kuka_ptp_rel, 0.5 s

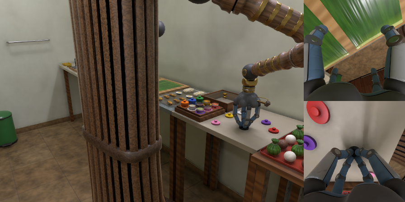R joints 63 69 -127 110 55 -66 -63, 504 -278 30, 0 0 -100, -58 82 0, 14, tips 0 -17 180, 16 0 181, 0 16 181, -17 0 181. L joints 9 67 87 67 -67 -84 13, 616 736 164, 0 0 -100, 0 -100 0, 195, tips 0 110 179, 110 0 179, 0 -110 179, -110 0 179. Torso joints 526. Base. Camera -667 -752 581, 67 67 -34, 70 -71 -2

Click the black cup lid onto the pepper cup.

R: PTP_REL {A1 -0.06, A2 0.89, A3 0.97, A4 1.96, A5 0.64, A6 -1.35, A7 0.94}
R: GRIP(0.0)
R: SET_thumb({thumb_x 0.0, thumb_y 14.2, thumb_z -8.1})
R: SET_index({index_x -19.8, index_y -0.2, index_z -12.7})
R: SET_middle({middle_x 0.0, middle_y -19.3, middle_z -12.9})
R: SET_ring({ring_x 19.8, ring_y -0.2, ring_z -12.7})
L: PTP_REL {A1 0.00, A2 0.00, A3 0.02, A4 0.09, A5 0.03, A6 -0.02, A7 -0.09}
